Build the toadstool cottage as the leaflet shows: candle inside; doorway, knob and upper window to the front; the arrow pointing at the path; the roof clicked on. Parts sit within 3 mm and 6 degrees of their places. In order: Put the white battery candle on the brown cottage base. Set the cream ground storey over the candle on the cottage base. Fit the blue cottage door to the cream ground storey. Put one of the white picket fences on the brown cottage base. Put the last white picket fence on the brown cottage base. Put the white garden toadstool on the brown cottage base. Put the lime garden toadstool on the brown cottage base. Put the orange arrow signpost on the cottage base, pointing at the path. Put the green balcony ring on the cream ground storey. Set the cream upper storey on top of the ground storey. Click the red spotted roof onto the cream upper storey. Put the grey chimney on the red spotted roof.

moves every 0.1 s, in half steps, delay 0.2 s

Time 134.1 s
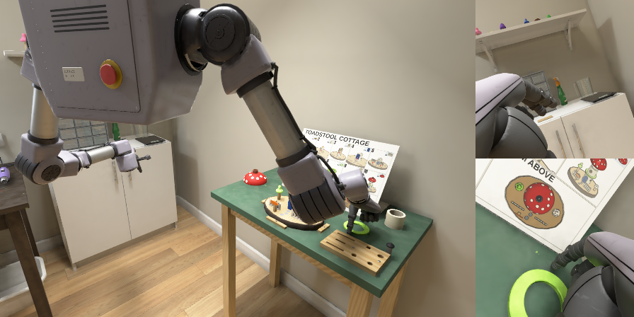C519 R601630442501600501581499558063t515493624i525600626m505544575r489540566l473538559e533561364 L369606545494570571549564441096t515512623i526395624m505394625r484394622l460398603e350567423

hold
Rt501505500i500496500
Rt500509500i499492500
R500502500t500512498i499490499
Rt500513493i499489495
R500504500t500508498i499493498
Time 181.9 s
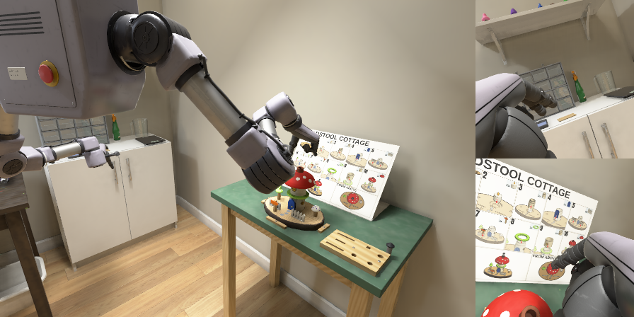C519 R554574469502599516598495520069t515488623i526602626m505544577r489540566l473538560e511551379 L329606557493570571550564442096t515512623i526395624m505394625r484394622l460398603e313567434

R510504486500510500500t500506501i499495500
R521510469501522502500t500509501i499492500
R532518453503536503500t500511501i500495499
R545526436505552502500t500511500i500497498
R555534422505564502500t500511500i500496499
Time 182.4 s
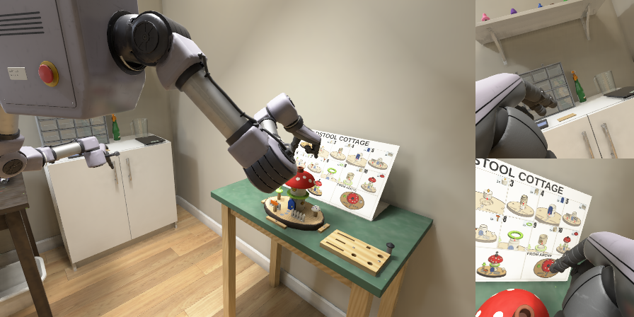C519 R556575465502599516599496509058t515496624i525593628m505543574r489540566l473538560e513547375 L329606557493570571550564442096t515512623i526395624m505394625r484394622l460398603e313567434

R562540411505570502500t500511500i499493500
R565544406505570502500t500511500i499490500
R566544403505566502500t500511500i499490500
R568546402505560502500t500510500i499490500
R571548399504548501500t500508500i499490500
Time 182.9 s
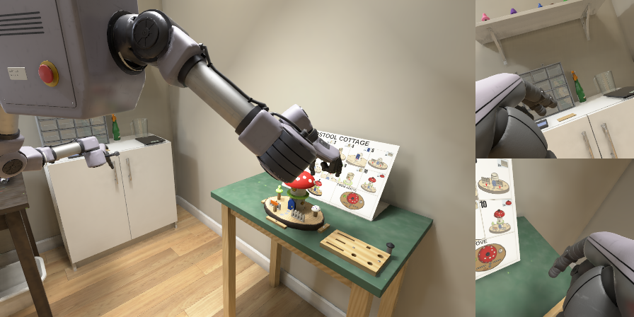C519 R571585443510598518589499454036t515512625i524583626m505543574r489540566l473538560e520535366 L329606557493570571550564442096t515512623i526395624m505394625r484394622l460398603e313567434

R570550397502536499500t500498500i500497500
R570552397502524499500t501509498i499488497m500500498r500500499l500500498
R571554399t500499500i500497500m500501500r500500501l500499500
R566552405500504500500t500503500i500498500m500500501
R560548416t500506499i500494499m500499500r500500499l500499500
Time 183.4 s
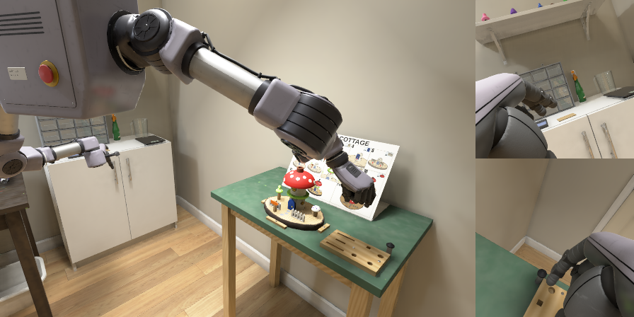C519 R589598417515597517568502427019t515522624i522569625m505543573r489540565l473538559e526520360 L329606557493570571550564442096t515512623i526395624m505394625r484394622l460398603e313566434

R543538436t499500500i500501500m500500501r500499500l500501500
R529528456t499500500
R517516475t500497501r500500501
hold
hold
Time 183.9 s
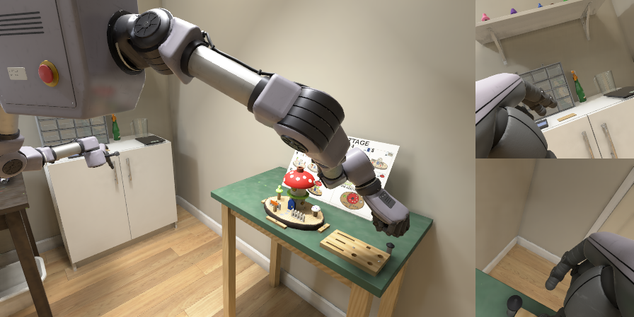C519 R601608400515597517568502426018t515523624i522569625m505544575r489540566l473538559e524523358 L329606557493570571550564442096t515512623i526395624m505394625r484394622l460398603e313567434

hold
hold
hold
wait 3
R504508505
R510518509
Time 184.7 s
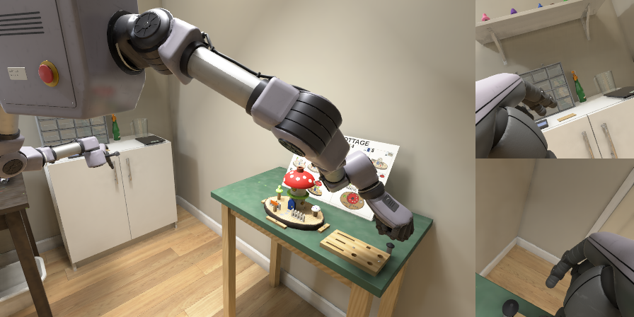C519 R601608399515597516568502426020t515523625i523570625m505544575r489540566l473538559e523524358 L329606557493570571550564442096t515512623i526395624m505394625r484394622l460398603e313567434

R514534516
R518544521
R519552523
R519556523
R514546516
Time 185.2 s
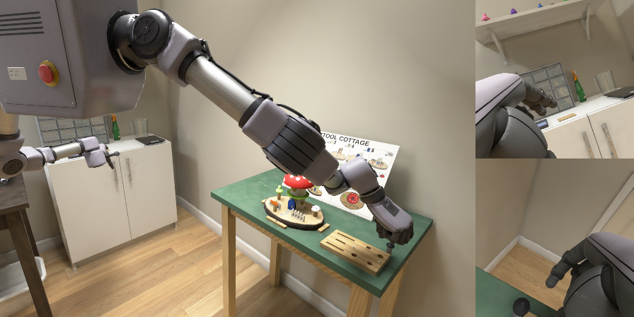C519 R605616402515598517568502427020t515523625i523570625m505544575r489540566l473538559e517540369 L329606556493570571550564442096t515512623i526395624m505394625r484394622l460398603e313567434

R508536510
R506522504
R503514503
R501506502
hold
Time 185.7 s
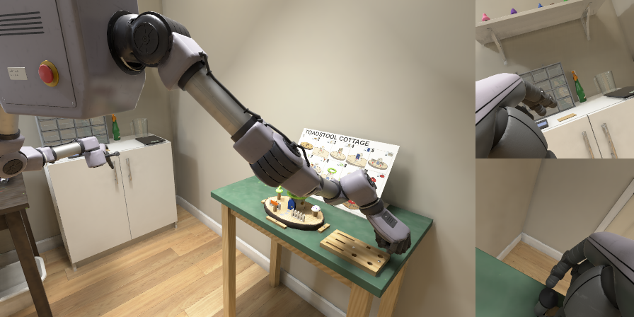C519 R607625406515597516568502427020t515523625i523570625m505544575r489540566l473538559e514548381 L329606557493570571550564442096t515512623i526395624m505394625r484394622l460398603e313567434

hold
hold
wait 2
R501500497
hold
hold
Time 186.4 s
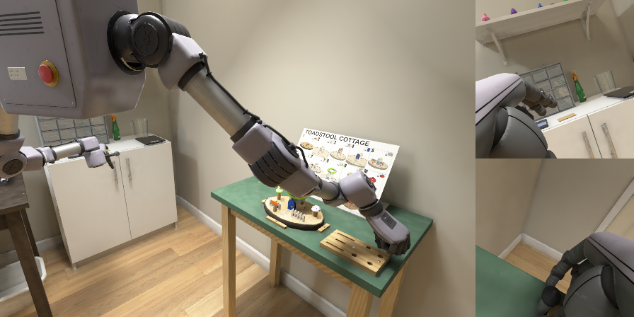C519 R607626406515597516568502427020t515523625i523570625m505544575r489540566l473538559e514548381 L329606557493570571550564442096t515512623i526395624m505394625r484394622l460398603e313567434

hold
Rt500505500i500497500
Rt500507500i500496500
Ri500496500
Rt500505500i500496500
Rt500504500i500496500
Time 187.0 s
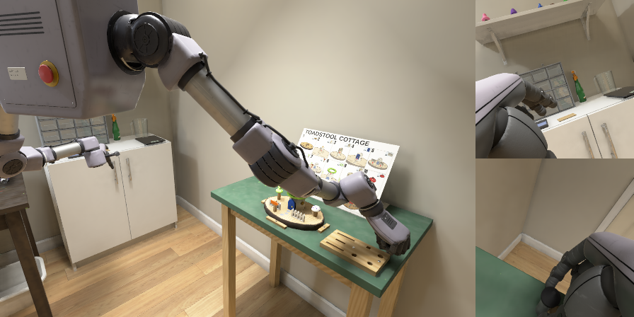C519 R607626406515597516568502427012t515528625i522567625m505544575r489540566l473538559e514548381 L329606557493570571550564442096t515512623i526395624m505394625r484394622l460398603e313567434

Rt500504500i500496500
Rt500505500i500495500
Rt500505500i500495500
Rt500505500i500495500
Rt500502499i500499499m500500499
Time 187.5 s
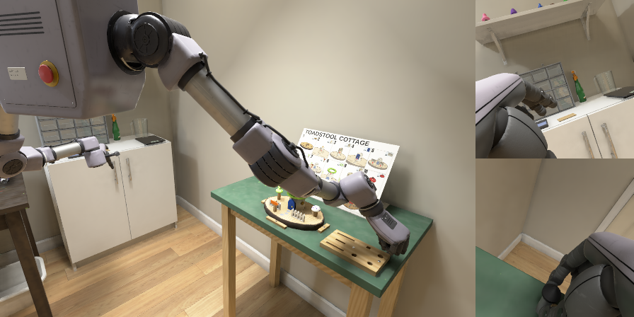C519 R607626406515597516568502427003t515534625i522561626m505544575r489540566l473538559e514548381 L329606557493570571550564442096t515512623i526395624m505394625r484394622l460398603e313567434

Rt501506498i500495498m500500498r500500499l500500499
Rt501509497i499492497m500500497r500500497l500500497
R500498500m500500497
R500496500m500500497r500500497
R502490499m500500497r500500497l500500498
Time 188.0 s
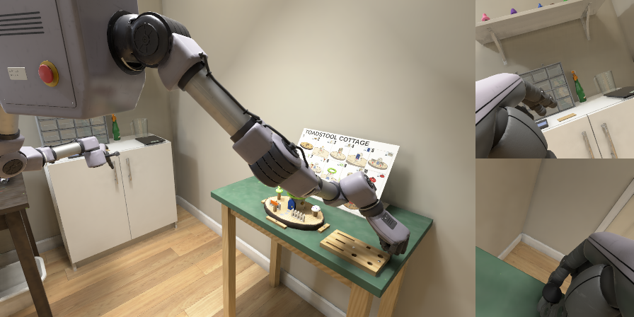C519 R607626406515597516568502427000t514537624i522559625m505544572r489540564l473538557e514548381 L329606557493570571550564442096t515512623i526395624m505394625r484394622l460398603e313567434

R500484500i499492498m500500497l500500498
R501478502i499492497m500500497r500500497l500500498
R500476500m500500497r500500497l500501498
R500476500
R500480500t503508497m500500497r500501497l500501498
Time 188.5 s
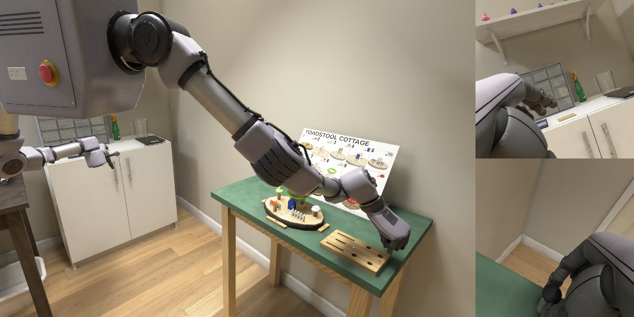C519 R607621406516597516568502426000t514536624i522559625m505544567r489540560l473538554e515546377 L329606557493570571550564442096t515512623i526395624m505394625r484394622l460398603e313567434

R500490500
R500496500
Rm500501498r500501499l500501498
hold
hold
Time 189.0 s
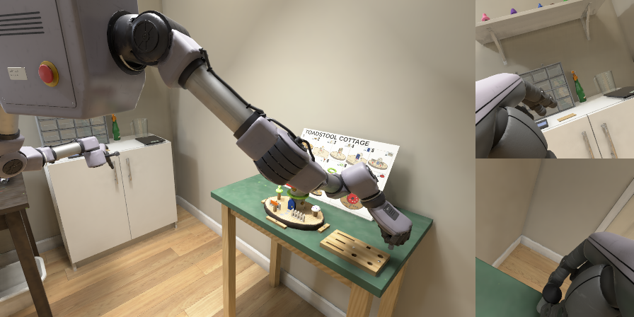C519 R607619406515597516568502426001t515536624i522559625m505545564r488542556l472540551e516544375 L329606557493570571550564442096t515512623i526395624m505394625r484394622l460398603e313567434

R493492509500498500500
R484482520500494500500
R468466536500488500500
R454454550500484500500
R442442565500478500500
R433434576500472500500
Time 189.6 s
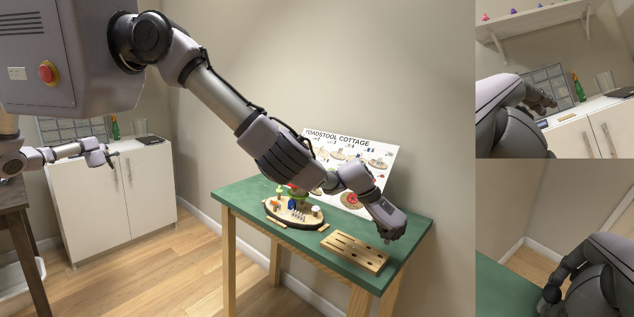C519 R603614411515597517572501430001t515536624i522559625m505545563r488542556l472540551e517540368 L329606557493570571550564442096t515512623i526395624m505394625r484394622l460398603e313567434

R429430582500468500500
R427432583500466500500
R427436583501466502500
R425436583501468502500
R426436585500468500500
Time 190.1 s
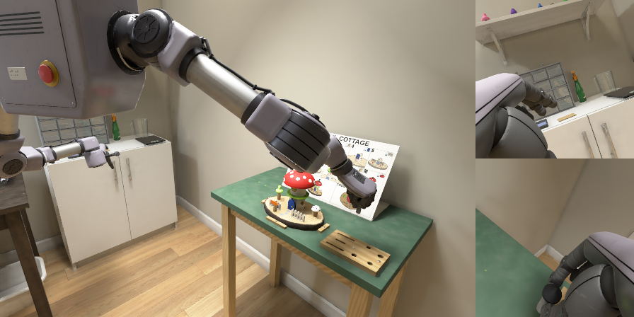C519 R586597430512597520587500450001t515536624i522559625m505545563r488542556l472540551e522528362 L329606557493570571550564442096t515512623i526395624m505394625r484394622l460398603e313567434

R426438585500468500500
R425442588500466500500
R425448588500468500500
R426458585502470499500
R430470579502474499500
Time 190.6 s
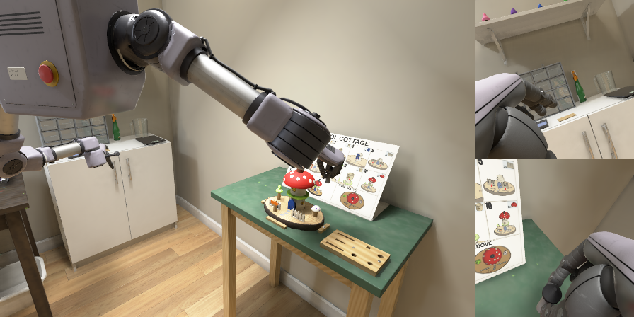C519 R567582452506597522597499477001t515536624i522559625m505545563r488542556l472540551e518538368 L329606556493570571550564442096t515512623i526395624m505394625r484394622l460398603e313567434

R444486564500480500500
R458498549500488500500
R476506528500494500500
R489510512
hold
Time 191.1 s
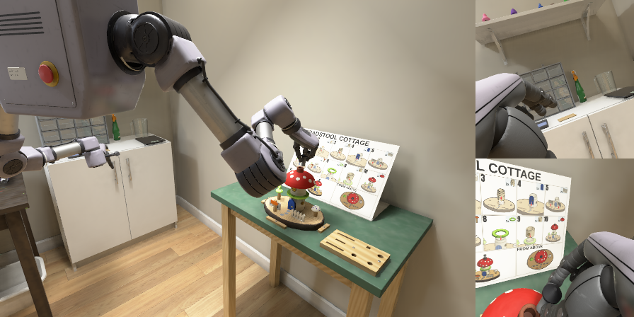C519 R553577469502597523600499494001t515536624i522559625m505545563r488542556l472540551e504557384 L329606557493570571550564442096t515512623i526395624m505394625r484394622l460398603e313567434

hold
hold
R502502499
R500504500
R500508500
R500510500501500497500
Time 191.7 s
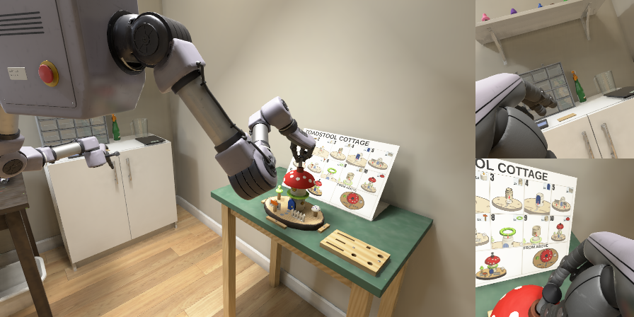C519 R552578469502597523600499495001t515536624i522559625m505545563r488542556l472540551e503558385 L329606557493570571550564442096t515512623i526395624m505394625r484394622l460398603e313567434

R500510500
R500508500
hold
hold
hold
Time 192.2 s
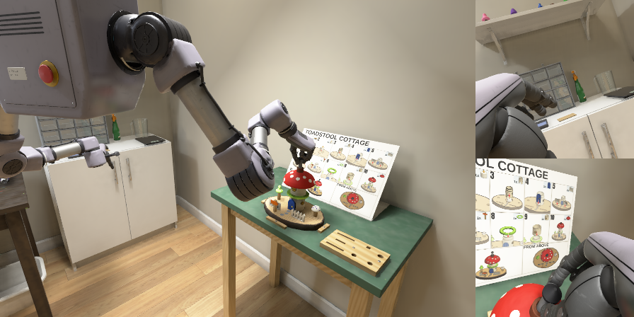C519 R552580470503597524600498495001t515536624i522559625m505545563r488542556l472540551e501559385 L329606557493570571550564442096t515512623i526395624m505394625r484394622l460398603e313567434

R500504500
R500510500
R499512498
R499512498
hold
hold
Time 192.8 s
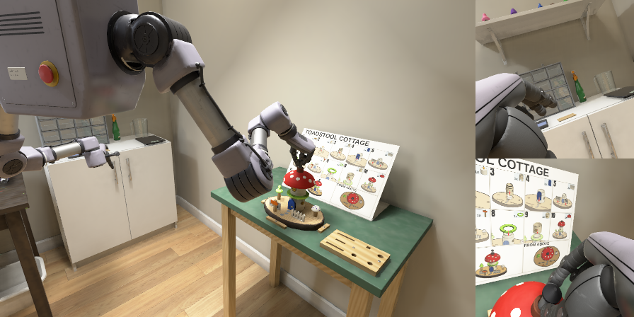C519 R552582469503597524600498495001t515536624i522559625m505545563r488542556l472540551e500560384 L329606557493570571550564442096t515512623i526395624m505394625r484394622l460398603e313567434

hold
Rt502504499i500496499
Rt501500500i500499500
Rt500499500i500501500
hold
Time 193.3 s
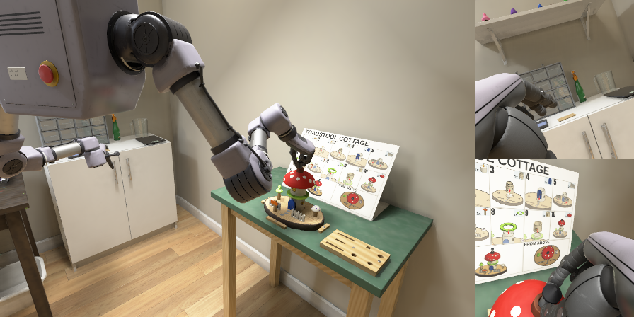C519 R552582469503597524600498495002t515535624i522560625m505545563r488542556l472540551e500560384 L329606557493570571550564442096t515512623i526395624m505394625r484394622l460398603e313567434

Rt500499500i500501500
Rt500499500i500501500
Rt500495500i501505500m500500501
Rt500494500i501505500m500499505r500499505l500499504
Rt500494500m500498507r500498506l501497505
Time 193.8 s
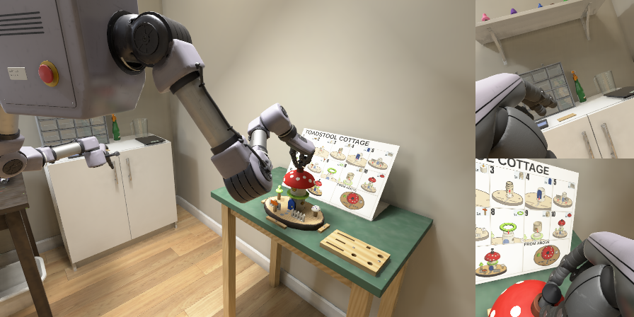C519 R552582469503597524600498495006t515533624i522562625m505545563r488542556l472540551e500560384 L329606557493570571550564442096t515512623i526395624m505394625r484394622l460398603e313567434

Ri500501500m500498508r500498507l501498506
R499500498m500500506r500499505l500499505
R500500494l500500504
R499498485m500501502r500500502
R498494475
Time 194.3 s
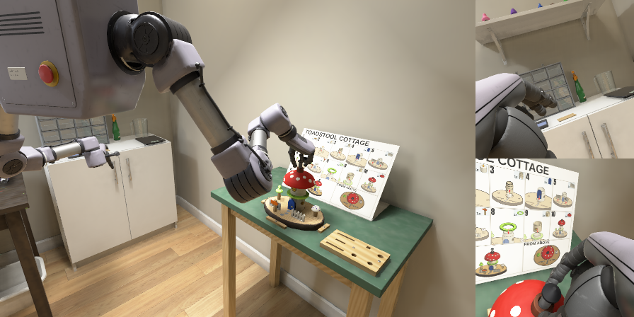C519 R552582469503597524600498495013t515527624i522566625m505543573r489540565l473538558e500560383 L329606557493570571550564442096t515512623i526395624m505394625r484394622l460398603e313567434

R495486468m500500501
R491472463
R483454470
R474438481
R470428493
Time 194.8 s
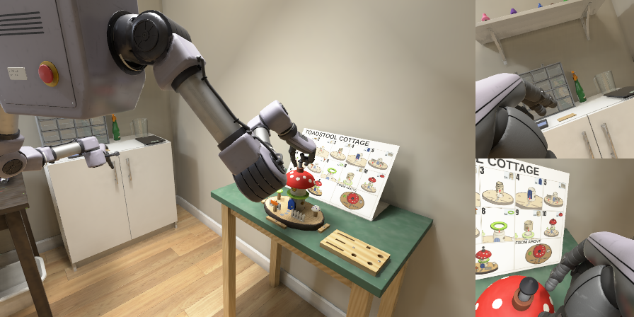C519 R550577461504597524600498494013t515527624i522566625m505544574r489540566l473538559e508551372 L329606556493570571550564442096t515512623i526395624m505394625r484394622l460398603e313567434

R469426502
R475438507
R481456507
R489474504
hold
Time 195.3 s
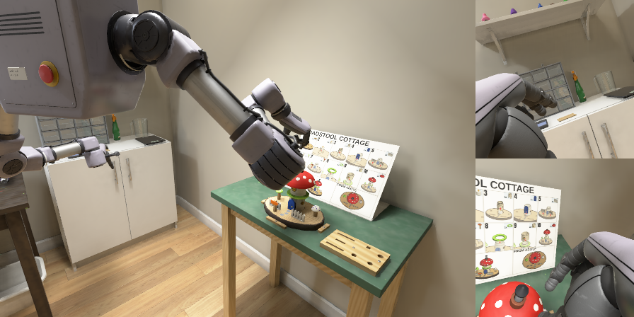C519 R543561461503597524600498495013t515527624i522566625m505544574r489540566l473538559e514546374 L329606557493570571550564442096t515512623i526395624m505394625r484394622l460398603e313567434

hold
hold
hold
hold
hold
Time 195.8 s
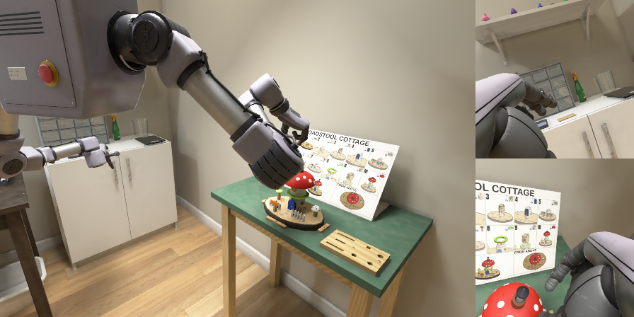C519 R543560462503597524600498495013t515527624i522566625m505544574r489540566l473538559e514546375 L329606557493570571550564442096t515512623i526395624m505394625r484394622l460398603e313567434

hold
hold
hold
hold
hold
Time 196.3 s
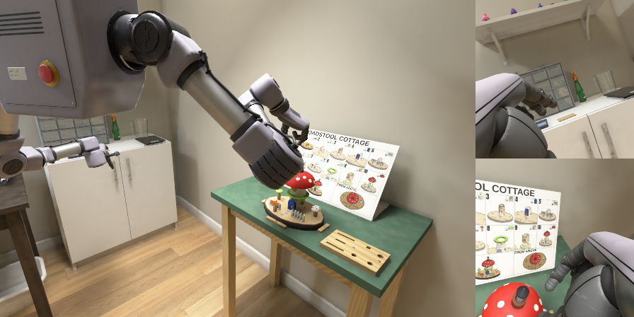C519 R543560462503597524600498495013t515527624i522566625m505544574r489540566l473538559e514547375 L329606557493570571550564442096t515512623i526395624m505394625r484394622l460398603e313567434

done
